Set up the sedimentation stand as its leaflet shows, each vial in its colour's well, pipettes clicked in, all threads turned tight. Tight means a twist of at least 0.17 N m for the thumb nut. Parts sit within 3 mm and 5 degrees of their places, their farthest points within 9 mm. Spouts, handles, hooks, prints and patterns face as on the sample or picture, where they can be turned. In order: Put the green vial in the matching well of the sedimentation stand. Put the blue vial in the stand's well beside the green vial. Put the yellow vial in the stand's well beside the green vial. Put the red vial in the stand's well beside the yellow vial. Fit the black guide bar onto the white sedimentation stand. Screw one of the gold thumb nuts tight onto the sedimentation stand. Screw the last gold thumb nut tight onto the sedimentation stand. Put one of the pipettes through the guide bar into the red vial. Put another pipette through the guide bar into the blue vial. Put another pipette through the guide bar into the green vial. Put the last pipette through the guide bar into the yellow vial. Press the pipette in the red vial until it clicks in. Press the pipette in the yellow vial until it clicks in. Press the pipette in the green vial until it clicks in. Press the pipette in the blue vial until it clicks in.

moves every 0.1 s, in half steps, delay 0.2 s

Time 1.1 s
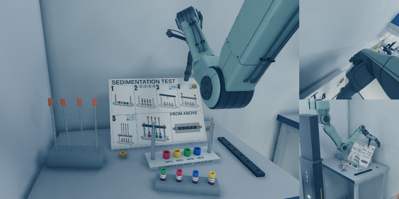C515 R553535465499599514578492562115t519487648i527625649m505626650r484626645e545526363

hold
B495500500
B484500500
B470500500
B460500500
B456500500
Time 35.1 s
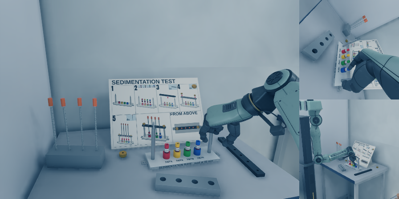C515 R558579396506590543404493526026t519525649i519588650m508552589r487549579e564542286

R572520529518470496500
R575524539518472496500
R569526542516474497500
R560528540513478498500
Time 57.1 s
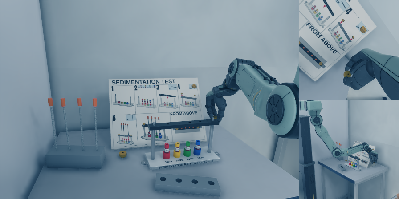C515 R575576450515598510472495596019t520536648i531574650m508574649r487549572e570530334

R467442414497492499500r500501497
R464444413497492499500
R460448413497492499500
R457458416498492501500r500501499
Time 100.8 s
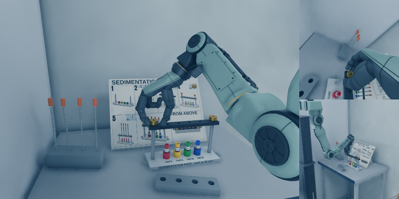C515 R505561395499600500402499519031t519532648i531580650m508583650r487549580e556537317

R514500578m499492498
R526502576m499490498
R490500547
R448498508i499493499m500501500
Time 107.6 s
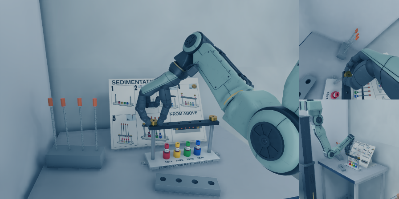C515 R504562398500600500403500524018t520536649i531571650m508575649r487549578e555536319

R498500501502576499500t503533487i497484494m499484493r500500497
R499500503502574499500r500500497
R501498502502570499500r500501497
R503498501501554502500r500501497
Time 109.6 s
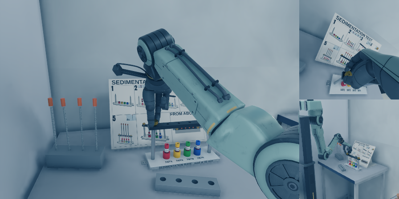C515 R503561398500600501518499598015t521538648i531570650m507575650r487551568e551540304

R508500498497516499500
R508500498498532501500
R508500498497546499500
R507500496497558499500
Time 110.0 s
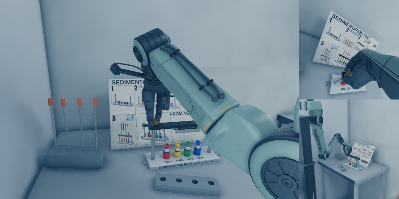C515 R504562398500600501527499596015t521538648i531570650m507575650r487551568e549539305

R507500496497564499500t499531488m500483492
R507498496497560499500
R506498495497538499500
hold
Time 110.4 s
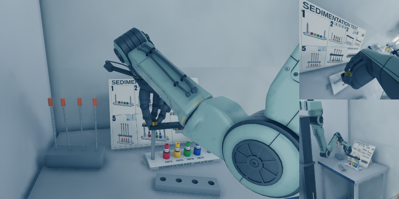C515 R504562399499600501565500576015t521538648i531570650m508575650r487551568e542537311

hold
Rt500524492i498489496m499487495
Rt500509498i499496499m500495499
Rt500499500i500501500m500501500
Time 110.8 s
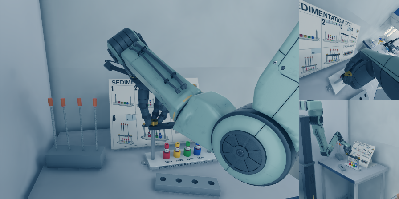C515 R504561399499600501573500568016t520538649i531570650m508576650r487551568e539535314

hold
Ri499500499
R505502496t499500499i499500499m500501499
Rt499498500i499501500m500503500
R501502497497496499500t499495500i499507500m500506500r500499503
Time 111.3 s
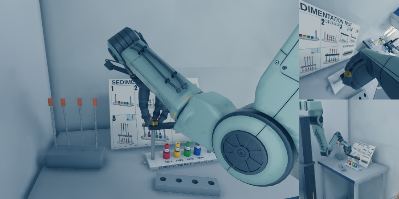C515 R504561398499600501573500568021t521535649i532573650m508577650r487551568e539535314

R501502497497470499500t498496500i499508500m500504501r500498507
R501502497497444499500t499498500i500507500m500501500r500497508
R502500499500434500500t500501500i500502500m500498500r500499506
R500500500501432502500t500501500i500499500r500499505
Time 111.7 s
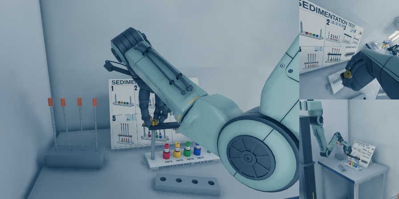C515 R504562398500600500562500579032t520531649i530581650m508582650r487550573e541536313

R500500500501432502500m500499500r500500503
R500500500500432500500r500500502
R500500500500432500500
R500500500501430502500
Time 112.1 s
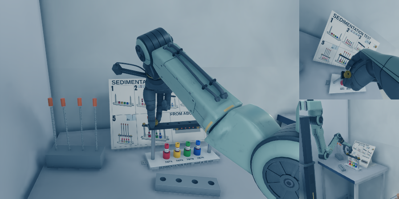C515 R504561398500600500515500599030t520532649i530581650m508580650r487548579e550540305

R500500500501430502500
R502502499498432501500
R500500500498432501500
R498500501501438502500
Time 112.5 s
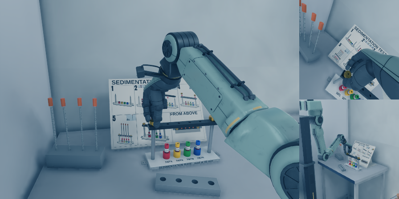C515 R504561398501600500463500593030t520532649i530581650m508580650r487548579e555541302

R500500500501462502500
hold
hold
hold
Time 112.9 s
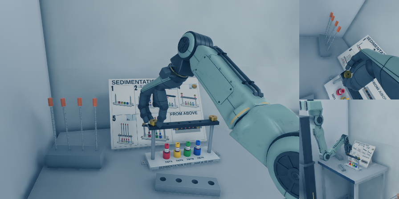C515 R504561398500600501432500574030t520532649i530581650m508580650r487548579e557540306

R499500498t500502500i500499500m500498500
Rt500505500i500496500m500495500
Rt500505500i500496500m500495500
R501500502t500505500i500495500m500495500
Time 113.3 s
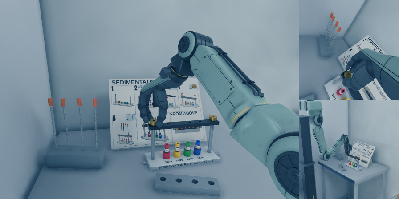C515 R504561398500600500432500573029t520532649i530580650m508580650r487548579e557540306

Rt500499500i500495500m500500499
Ri500495500
Rt500507498i500498499m500496498
R500500500500504500500t501519495i499494498m499491498r500500497
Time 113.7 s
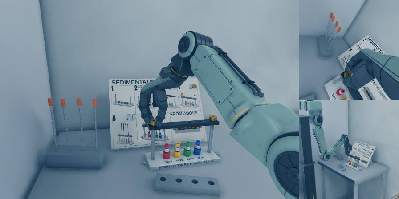C515 R504561398500600500432500573022t520535649i531575650m508577650r487548579e557540306

R502500499500528500500m499491498r500500496
R500500500500554500500t501520494i499493498m499490497
R500500500500566500500t502522493i498490497m500489496r500500497
R500500500500568500500t502525491i498489496m500487494r500500497
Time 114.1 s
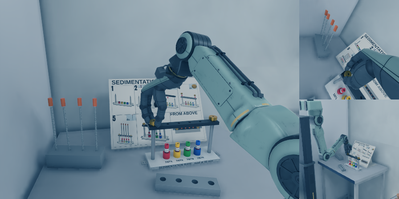C515 R504561398500600500444500583018t520537649i531574650m508575650r487549576e557540305

R501500502499568498500t503529489i498487495m500485493r500500497
R501500502499570498500t503532487i497485494m499483492r500501497
R500500500500568500500r500501497
R502498499500544500500r500501497
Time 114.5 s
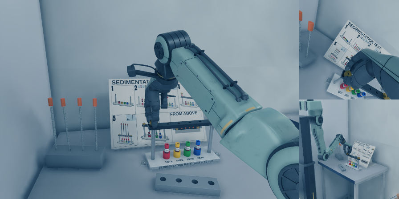C515 R504561398500600500486500599017t520538648i531573650m508575650r487549573e554541302

Rr500501497
R503498501
hold
Rr500501499
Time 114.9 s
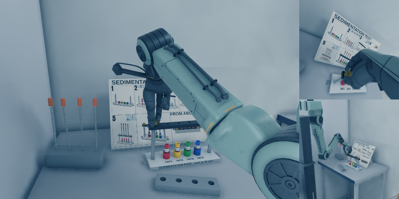C515 R504562398500600500519500598016t520538648i531573649m507575649r487550569e550540305

hold
R503498501500502500500
R503498501500514500500
R504498500500528500500
R504500498500544500500
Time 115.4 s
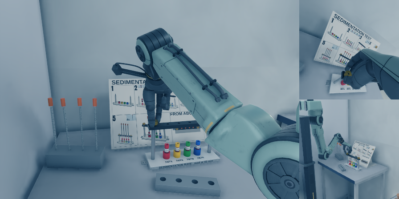C515 R504562398500600500522500598016t520538648i531573649m507575649r487551567e550540305

R504500498500558500500
R503498501497562499500
R504498500497560499500
R504498498500540500500
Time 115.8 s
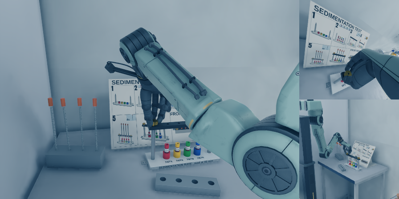C515 R504562398499600501555500583016t521539648i531574649m507575649r487551567e545538309

hold
Rt501531488
hold
hold
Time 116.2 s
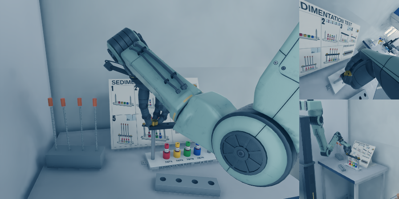C515 R504562398500600501573500568016t521539648i531574649m507575649r487551567e539535314

Rt500518494i499491497m500491496
Rt500502500i500499500m500499500
Rt500499500i500501500m500501500
hold
Rt500500499i499501499m500501499
Ri499501500m500501500
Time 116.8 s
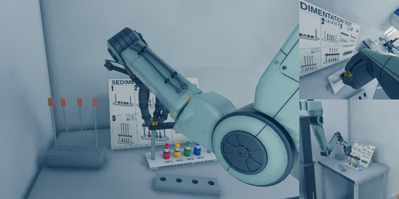C515 R504561398500600501573500568021t521536649i531575650m507576650r487551567e539535314

Rt499497499i499504500m500504500
R500500500500494500500i500504500
R500502500500466500500t500497500m500502500
R500502500498434501500t500498500i501500500r500498504
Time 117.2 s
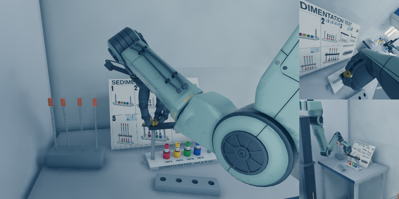C515 R504561398500600500573500569026t521534648i530579650m507579649r487551567e539535314

R500498500500420500500r500497507
R500498500502418499500t499500500m501501500r500498509
R500500500501422502500t499500501r500499507
R500500500501426502500i499501500r500500505
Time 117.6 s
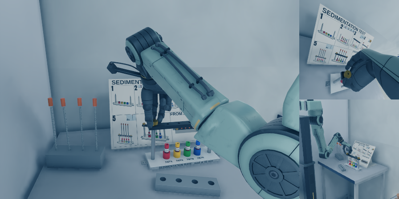C515 R504561398501600500532500595029t521532648i531580650m507580649r487549573e546538308

R500498500501430502500
R500498500501432502500
R500500500501432502500
R500500500501432502500
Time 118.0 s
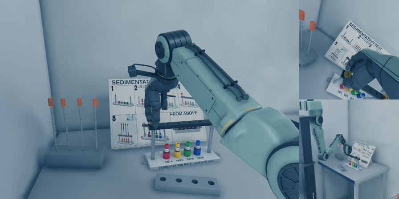C515 R504561398501600500477501597030t520532649i530580650m508581649r487548579e554541303

R499498503501434502500
R499498503501458502500
R500500500498486501500
R499500498498498501500
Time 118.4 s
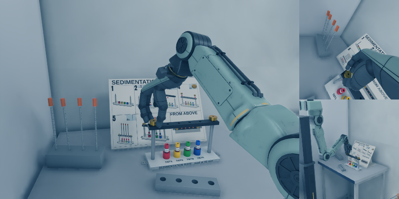C515 R504561398500600501434500575030t520532649i530581650m508581649r487548579e556540305

hold
R500500496
R493500468503496501500
R489500441504490505500
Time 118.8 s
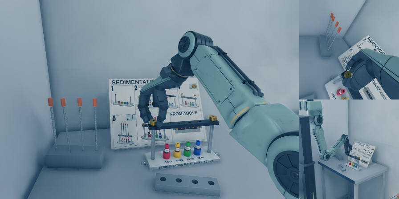C515 R504561398500600500432500573030t520532649i530581650m508581649r487548579e557540306

R501500475504486505500m500497500
R525500532501486502500m500494499
R549500560500486500500m499494499
R562502559497488499500m498491497
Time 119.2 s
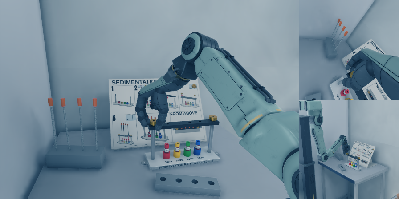C515 R503561392497600503426496567033t520531649i530581650m509586651r487548579e559541300

R517502548499488498500i500496500m499494498
R457498534500486500500i499492499m500500499
R447500497500486500500i500498500m500502501
R469500459502488499500
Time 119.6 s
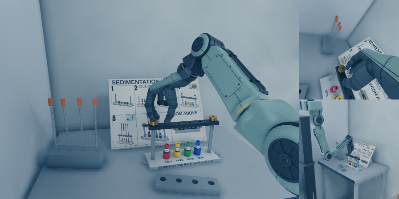C515 R510562403497600502420497560030t520531649i531582650m508578649r487548579e558539311

R471500450503488501500m500501501
R461500452499486503500t506504500
R493500450498486501500t507508499
R539500452500486500500t502505499
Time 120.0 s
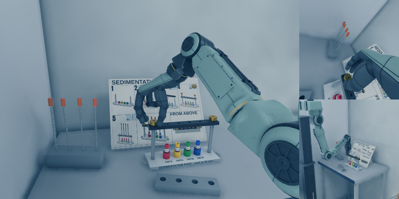C515 R500561397497600502414496551035t517526649i531580650m508580650r487548579e556539310

R543500497500486500500t500501500
R529500550498488501500t499499500
R532500575498488501500
R541502576499488498500m499494498
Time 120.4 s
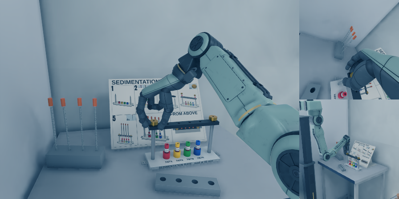C515 R505561392497600502409496541030t520533649i531580650m509584651r487548579e558540306

R499500549501488497500
R449498518500486500500i499493498
R453498481500486500500i500499499
R486498453502488499500m500501500
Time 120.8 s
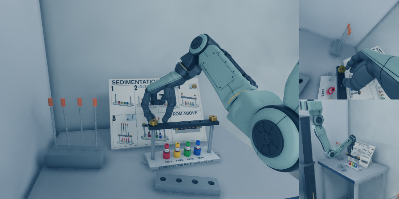C515 R506562405497600501405497531029t520532648i531580650m508580650r487548579e557536320

R490500443501488502500
R476500447501488502500
R494500483499492498500t506508500i500500501
R526502521496496493500
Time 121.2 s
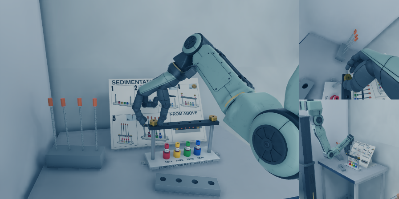C515 R501561396496600501402496522035t517526649i531580649m508581650r487548579e556537318

R530500530t500502500
hold
hold
Rt499499500
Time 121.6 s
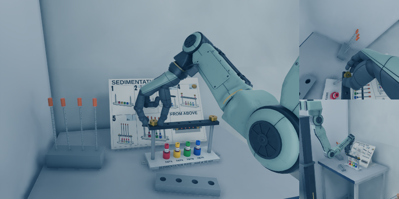C515 R504561398500600500402500519029t521533649i531580650m508581650r487548579e555536320

hold
hold
R502502504
R502504504
